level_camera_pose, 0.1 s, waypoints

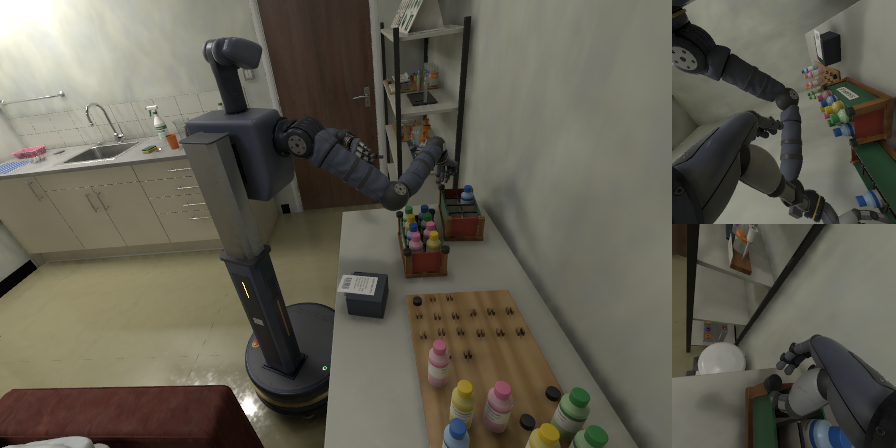R 364 636 1226, 1 100 0, 64 -1 77, 31, tips 14 24 124, 24 70 125, 6 71 125, -10 40 66, -22 40 58. L 96 498 1218, 85 28 -44, 41 18 90, 96, tips 15 12 123, 21 -106 124, 4 -106 125, -13 -107 122, -28 -104 102. Base. Camera 1572, -7 54 84, 99 13 0
R591659557501600500564499577031t500500500i500500500m500500500r500500500l500500500 L524624555585528456541518590096t500500500i500500500m500500500r500500500l500500500 B500500500

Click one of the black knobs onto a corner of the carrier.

R595659561500600500563500578031l501499501 L524625555586528457539518590096
